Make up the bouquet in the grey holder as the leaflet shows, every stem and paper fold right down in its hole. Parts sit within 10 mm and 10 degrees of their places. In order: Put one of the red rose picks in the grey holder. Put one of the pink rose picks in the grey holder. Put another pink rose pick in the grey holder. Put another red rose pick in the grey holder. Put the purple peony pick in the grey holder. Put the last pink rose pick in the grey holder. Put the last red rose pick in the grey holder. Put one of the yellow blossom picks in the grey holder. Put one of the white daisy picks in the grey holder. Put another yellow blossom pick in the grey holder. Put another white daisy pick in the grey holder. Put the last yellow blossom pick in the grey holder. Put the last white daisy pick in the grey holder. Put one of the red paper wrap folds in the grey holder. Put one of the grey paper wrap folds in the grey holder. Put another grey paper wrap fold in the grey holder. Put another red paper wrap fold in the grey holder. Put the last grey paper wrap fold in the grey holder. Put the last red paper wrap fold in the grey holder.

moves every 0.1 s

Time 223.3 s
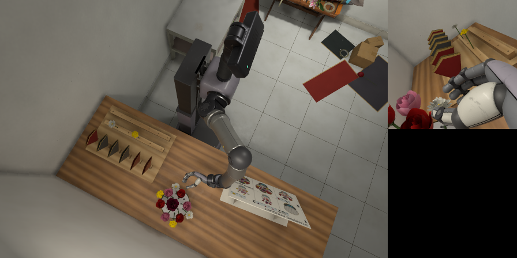C576 R492796251418519447451522584022t513522605i517556605m503557605r489557602e546715277

hold
hold
hold
B499500500
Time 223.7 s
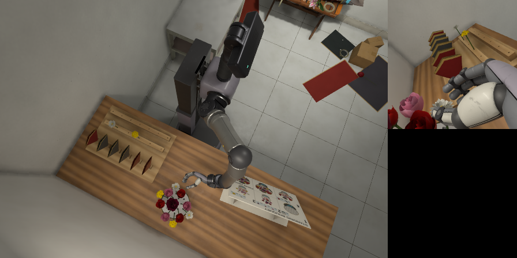C576 R492795251418519447451522584022t513522605i517556605m503557605r489557602e546715277

B490500500
B475500500
R497499503500500500500 B461500500
R494498504 B453500500
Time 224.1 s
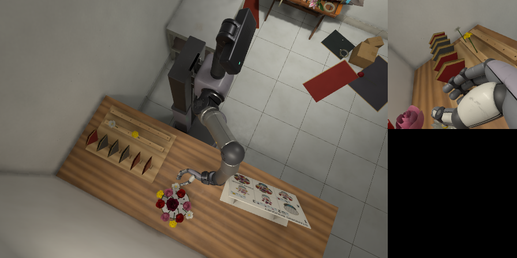C576 R481795256417519447451522584022t513522605i517556605m503557605r489557602e537715281

B453500500
B462500500
B478500500
hold
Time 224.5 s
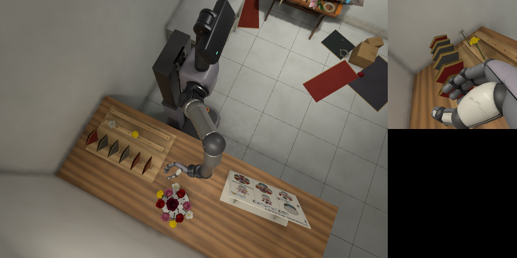C576 R467795263418519447451522584022t513522605i517556605m503557605r489557602e523715288

hold
hold
hold
hold
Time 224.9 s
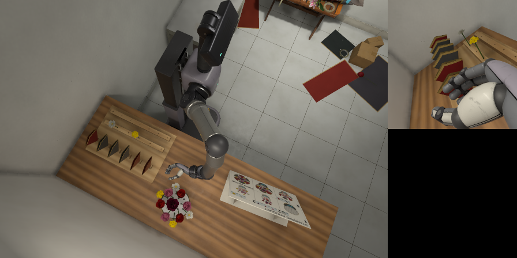C576 R469795262417519447451522584022t513522605i517556605m503557605r489557602e523715288

hold
hold
hold
R494500508501501499500
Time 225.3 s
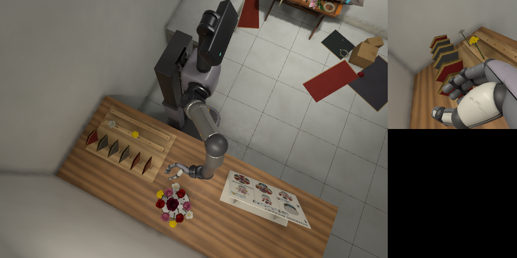C576 R469795262417519447451522584022t513522605i517556605m503557605r489557602e523715288

R487501516502501498500
R479505527504502497500
R474509534505503496500
R469515541508505494500
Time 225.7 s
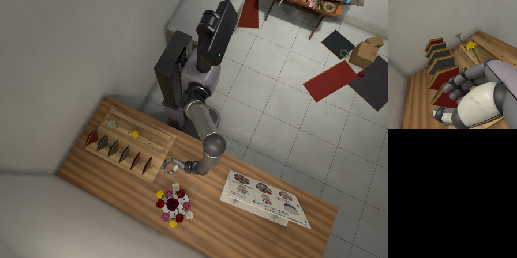C576 R463797270417524450453520586022t513522605i517556605m503557605r489557602e521714288

R465519546510507492500
R463523549514508491500
R463525550516510490500
R464526551518511490500
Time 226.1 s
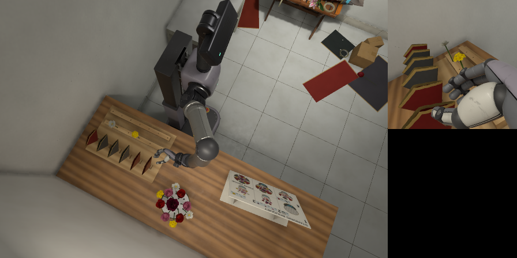C576 R451805285416539462463511592022t513522605i517556605m503557605r489557602e515716285

R465527551518512491500
R465528551517512493500
R465528552515511495500
R466528553512510497500
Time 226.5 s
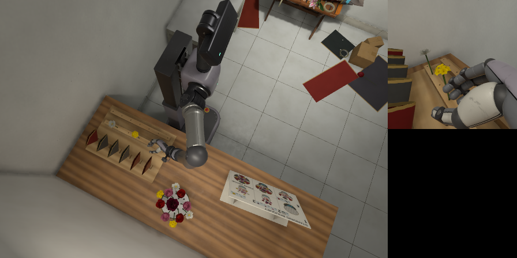C576 R439815301416550480475495597022t513522605i517556605m503557605r489557602e504724279

R468529553510509498500
R471530550508508499500
R473530544506506499500
R473530531
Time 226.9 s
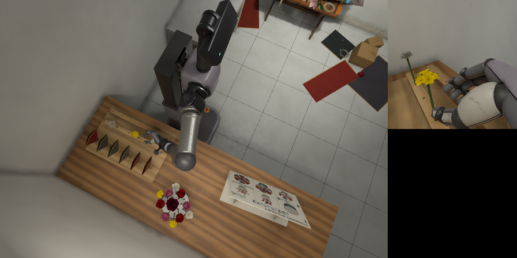C576 R430825317415552492483487598022t513522605i517556605m503557605r489557602e493738276

R473528518502502500500
R473524508
R475520503
R479515501
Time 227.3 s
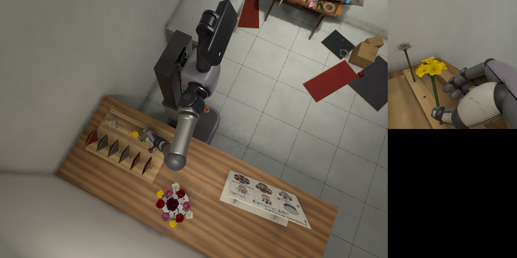C576 R421832320415552494484486598022t513522605i517556605m503557605r489557602e482747277

R484510500
R490506500
hold
hold
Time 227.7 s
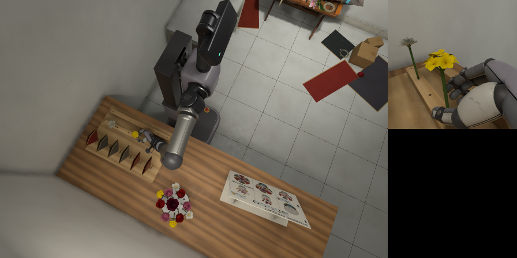C576 R418835319415552494484486598022t513522605i517556605m503557605r489557602e478750278

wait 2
Rt500507500i500495500m500496500r500494500
hold
Ri500495500m500496500r500494500
Rt500506500i500495500m500495500r500494500
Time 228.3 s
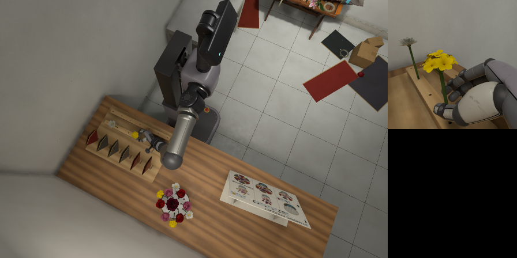C576 R417835319415552494484486598012t513528605i517552605m503553605r489551603e478750278

Rt500505500i500495500r500494500
Rt500506500i500495500m500495500r500494500
Rt500506500i500494500m500495500r500494499
R501499500i500499499m500495500
